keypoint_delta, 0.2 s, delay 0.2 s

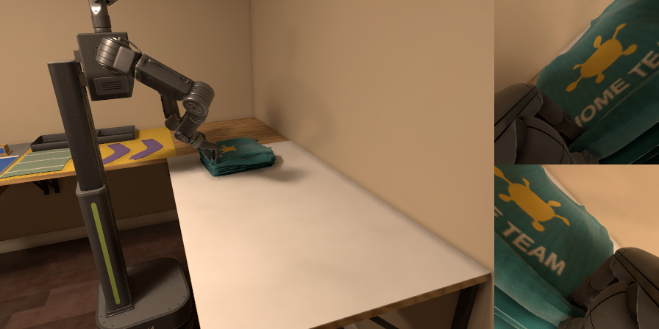R -183 520 1398, 16 99 7, 90 -17 39, 3, tips 11 28 105, 18 42 105, 5 44 105, -12 41 103, -23 40 92. L -258 519 1569, 16 98 7, -90 18 -40, 3, tips 14 -27 105, 18 -42 105, 5 -42 106, -11 -40 103, -23 -40 91. Base. Camera 601, -2 37 93, 100 5 0

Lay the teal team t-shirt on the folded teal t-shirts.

R496507498504500502495501498t506533483i498481491m500491496r502494497l500500500 L495507499504500500496502497t503467484i497518491m499511494r500502499l500500500
